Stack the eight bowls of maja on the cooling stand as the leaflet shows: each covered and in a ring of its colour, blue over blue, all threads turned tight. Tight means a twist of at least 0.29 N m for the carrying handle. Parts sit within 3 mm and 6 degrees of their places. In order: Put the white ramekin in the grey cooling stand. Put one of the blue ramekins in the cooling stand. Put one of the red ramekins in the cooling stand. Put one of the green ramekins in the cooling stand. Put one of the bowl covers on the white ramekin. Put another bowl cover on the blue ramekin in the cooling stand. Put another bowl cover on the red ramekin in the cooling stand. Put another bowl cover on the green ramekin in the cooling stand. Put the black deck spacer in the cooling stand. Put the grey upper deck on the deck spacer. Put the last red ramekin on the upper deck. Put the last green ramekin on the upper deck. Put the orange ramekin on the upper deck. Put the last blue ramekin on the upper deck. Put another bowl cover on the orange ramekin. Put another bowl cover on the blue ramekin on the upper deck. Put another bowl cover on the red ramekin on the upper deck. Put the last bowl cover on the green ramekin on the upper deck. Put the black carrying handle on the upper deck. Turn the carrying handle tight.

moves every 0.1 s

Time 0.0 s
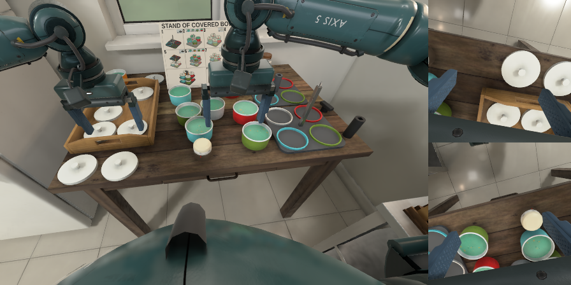C548 R511567325500600500401500488110e585523312 L440574328500600501401500488110e385529279

hold
R506498500500502500500 L496497497500496500500
R515496499500506500500 L489492493500490500500
R528492499500512500500 L479484488500482500500
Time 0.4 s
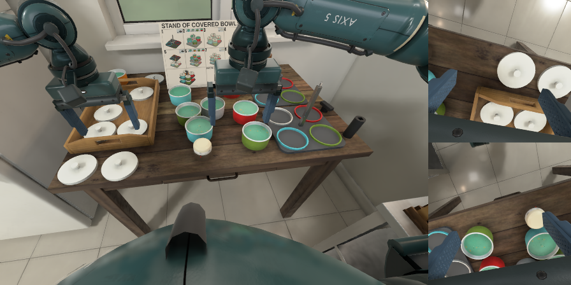C548 R516566325499600500400499494110e588523311 L437572326500600501402500479110e383529277

R541489498500518500500 L470477483500475500500
R549486498500521500500 L465474479500470500500
R551485498500522500500 L464472478500468501500
R552486498500522499500 L464472478499468501500
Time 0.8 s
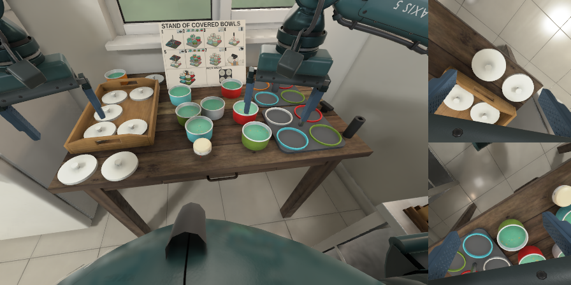C547 R535560325499600501403499524110e603523302 L423561318500600501420501440110e376527265

R552486498499522499500e536499468 L464473479499469500500
R552486498499522500500 L470478483499474500500
R552485498500522500500 L478484487499481500500
R552486498500522499500 L488491493499489501500
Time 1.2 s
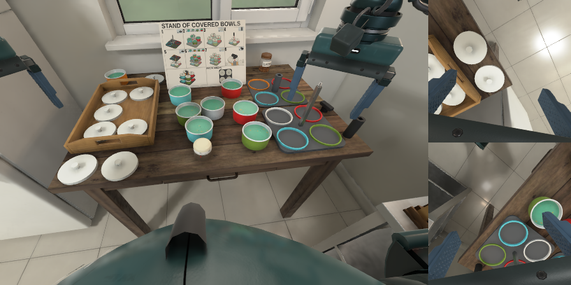C548 R557554324499600501415499553110e617524288 L412552311500600500444500417110e371526255

R550487498499521499500
R541489499499518499500 L499500500500499500500
R529492499500513499500
R516496500500507499500 L500500500
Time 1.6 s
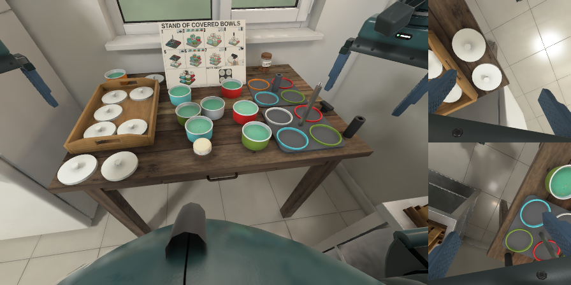C548 R572550323500600500430500571110e624526279 L411552311500600500446500416110e371526254

R506498500
R501500500
hold
hold
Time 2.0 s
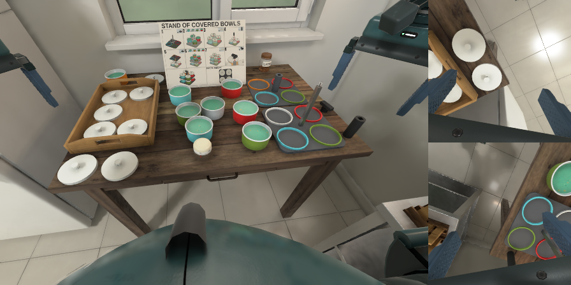C548 R573550324500600500430500572110e624526278 L411552310500600500446500416110e371526254

B504499497
B515498489
B530495478
B544493468
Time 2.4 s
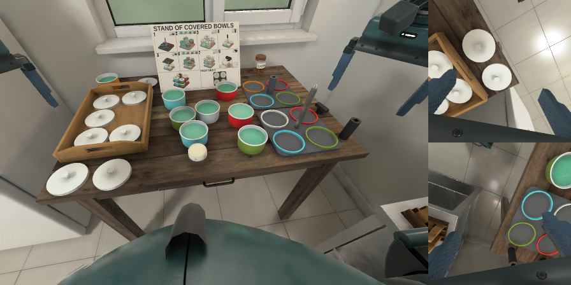C547 R573549324501600500430500572110e624526278 L411552311500600500446500416110e371526251

B554491461
B560490457
B561489456
B556490459
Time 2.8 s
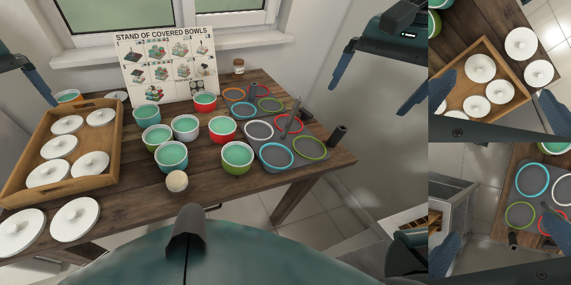C548 R573550323500600500430500572110e623526277 L411552310500600500446500416110e371526249

B548491465
B536494474
B521496484
hold
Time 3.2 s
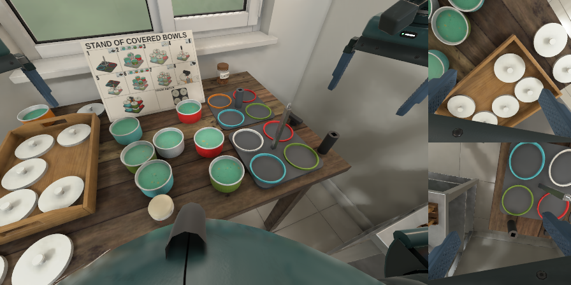C548 R573550323500600499430501572110e624526277 L411552310500600499446499416110e371526254

hold
hold
hold
hold
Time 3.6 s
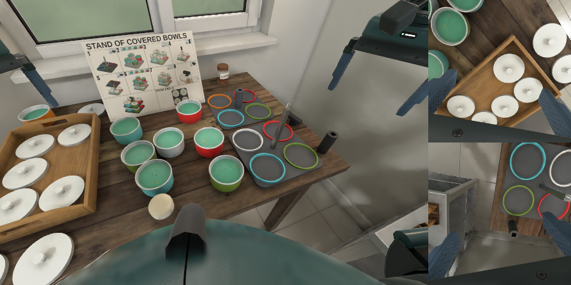C548 R573550323500600500430500572110e624526278 L411552310500600500446500416110e371526254

hold
hold
R491505502501498499500 L491504498
R480510505501497499500 L481508495
R466516509502495498500 L468514491
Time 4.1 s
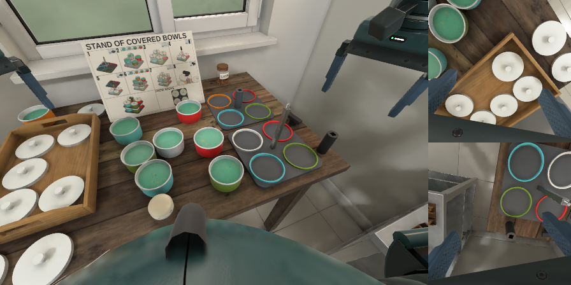C548 R569552324501600501429500570110e623526281 L407553310500600500446500416110e370527252

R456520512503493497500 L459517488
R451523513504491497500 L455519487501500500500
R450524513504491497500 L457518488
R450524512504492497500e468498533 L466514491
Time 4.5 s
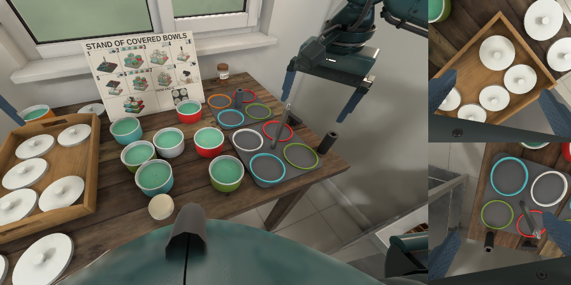C547 R550561329505600506421501562110e613525294 L390561305500600501446501416110e366533239

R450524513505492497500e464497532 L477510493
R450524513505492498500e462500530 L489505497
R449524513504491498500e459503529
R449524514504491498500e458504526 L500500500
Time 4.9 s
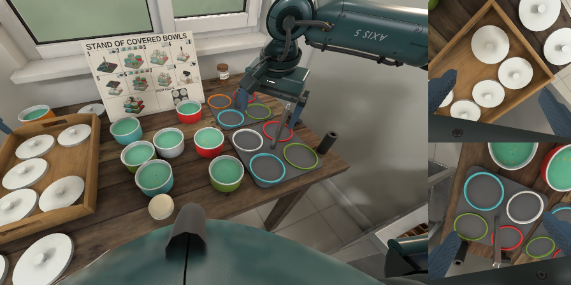C547 R529571334508599512415501552110e597525307 L384564303500600501446501416110e366534234

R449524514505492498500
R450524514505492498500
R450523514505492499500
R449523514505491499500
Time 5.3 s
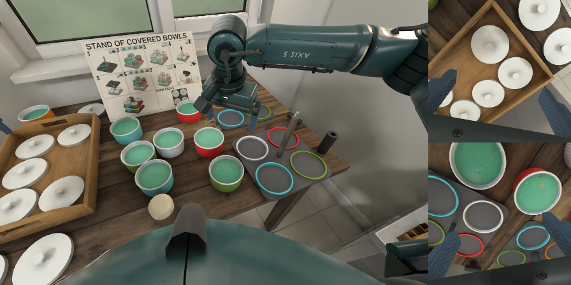C548 R508581340509598519409500541110e577528316 L384563303500600501446501416110e366534234

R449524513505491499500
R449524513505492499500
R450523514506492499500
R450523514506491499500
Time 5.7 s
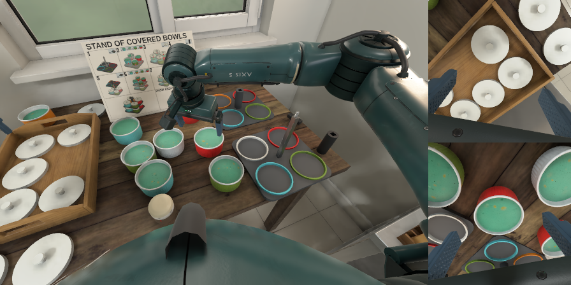C548 R487591345508596527405500530110e557532319 L384563303500600501446501416110e366534234

R450523514505491499500
R450523514505492499500
R453521514505493499500
R463517511504494500500
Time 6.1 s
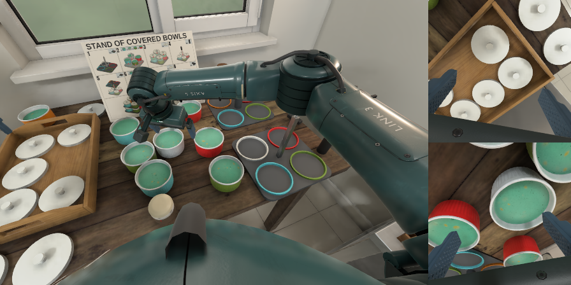C548 R466600350507594534402500519110e536538316 L384563303500600501446501416110e366534234

R476511507503495500500
R489505505
hold
R500500501
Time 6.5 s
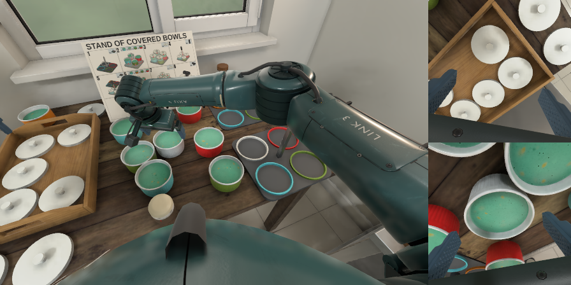C548 R460603352505593537401500515110e529540314 L384563303500600501446501416110e366534234

hold
R500501500
R500507502500500501500
R500513504
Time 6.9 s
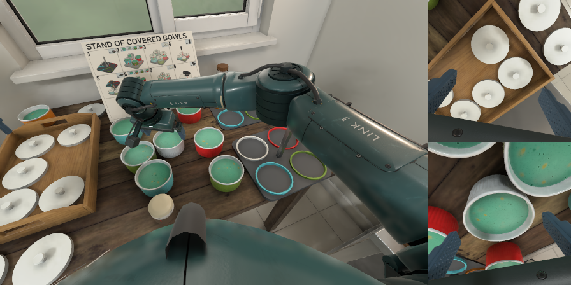C547 R460605352505593537401499515110e529541314 L384563303500600501446501416110e366534234

R501520507
R501522509
R501520508
R501515506
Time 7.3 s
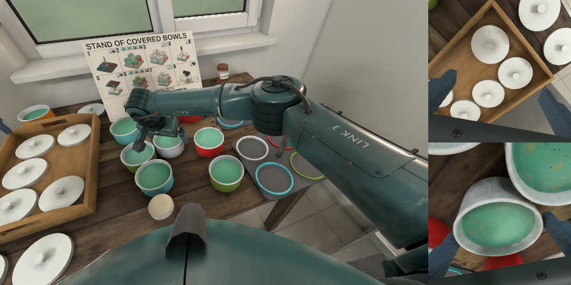C548 R460613355505593537401499515110e528546313 L384563303500600501446501416110e366534234

hold
R500503501
hold
R500500500501500500487
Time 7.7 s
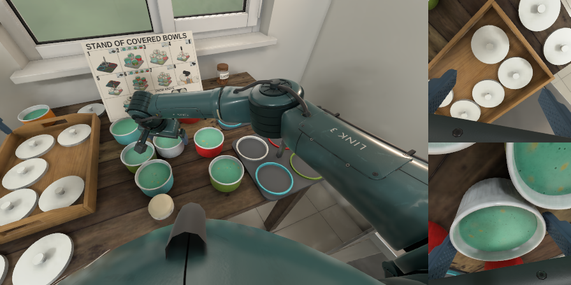C548 R460614356504593537401499515109e527547312 L384563303500600501446501416110e366534234

hold
R500499500500500500500
hold
R500493500
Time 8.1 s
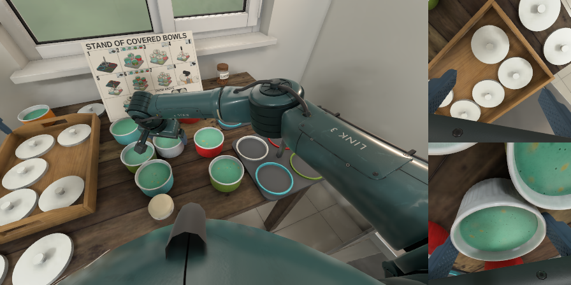C548 R460614356504593537401499515104e527547312 L384563303500600501446501416110e366534234

R500483500
R504468500500502500490
R512456499500504500500
R520455500500506500500
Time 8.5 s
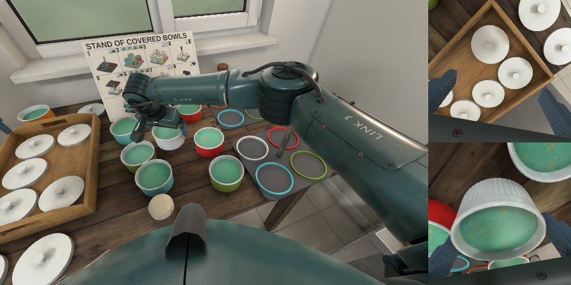C548 R463601356506593537402499518104e530541314 L384564303500600501446501416110e366534234

R525465499500508500500
R524478499500508500500
R518487499500506500500
R517491499500505500500
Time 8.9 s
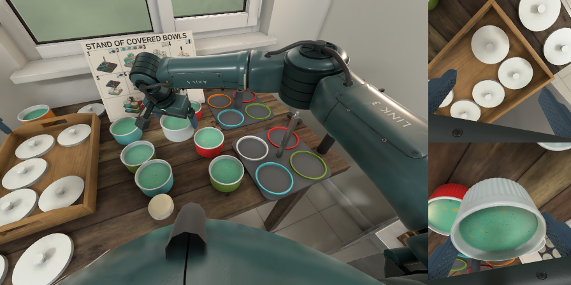C548 R472593355509593536404499528104e539534317 L384563303500600501446501416110e366534234

R522491498500507500500
R534491498500510500500
R547492497500514500500
R556497497500517500500
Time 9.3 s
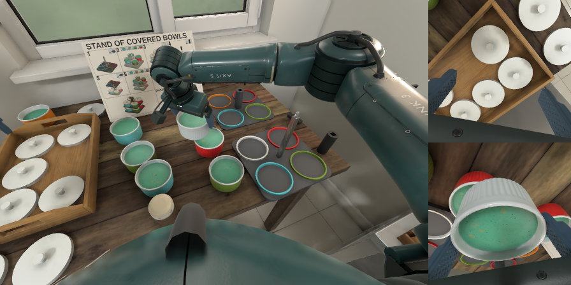C548 R488590355515593534410498543104e550532318 L384564303500600501446501416110e366534234

R559503497500518500500
R559508497500518499500
R560510496499518499500
R560511496499518500500
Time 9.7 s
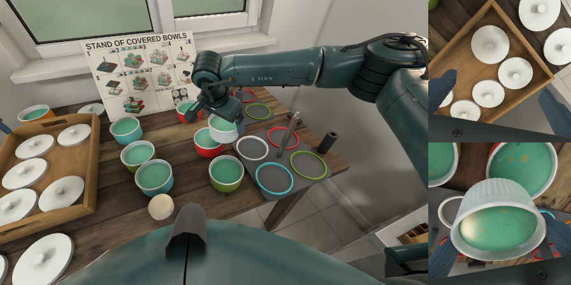C548 R512594353523593529424499565104e569532318 L384564303500600501446501416110e366534234

R559510496500517500500
R552512497500515500500
R542516497500513499500
R529519498500509499500
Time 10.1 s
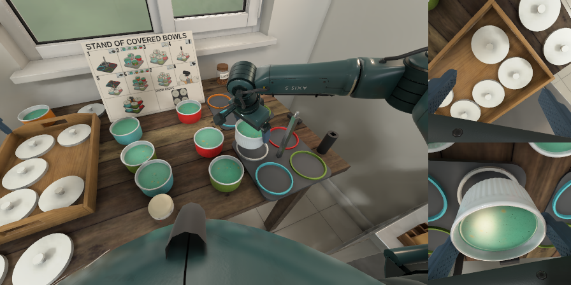C548 R532600352528593523439499579104e585535314 L384563303500600501446501416110e366534234

R515520498
R505515499500502500500
R501508499
R499500501500500500500
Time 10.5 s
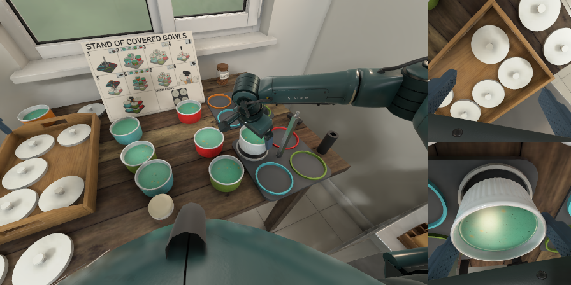C548 R535606352529593522441499581104e587538313 L384563303500600501446501416110e366534234

hold
hold
R500504499
R500510499
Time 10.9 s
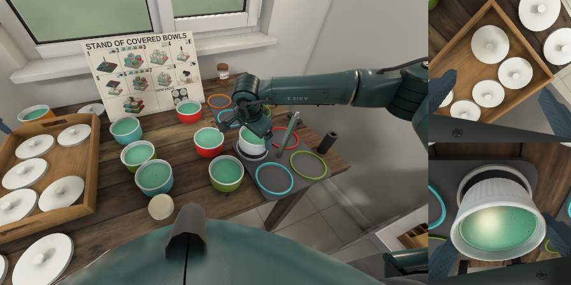C548 R535607352529593522441499580104e587538313 L384563303500600501446501416110e366534234

R500513499
R499510500
R499505500
hold
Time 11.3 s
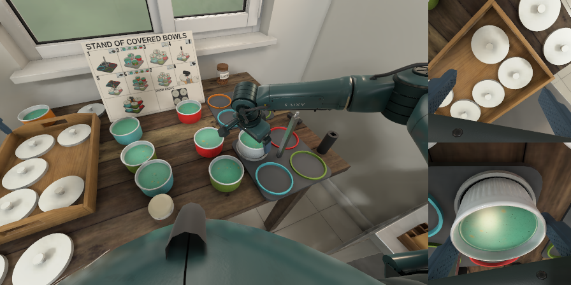C548 R535611352529593522441499580104e586541313 L384563303500600501446501416110e366534234

hold
R500501500500500500510
hold
hold
hold
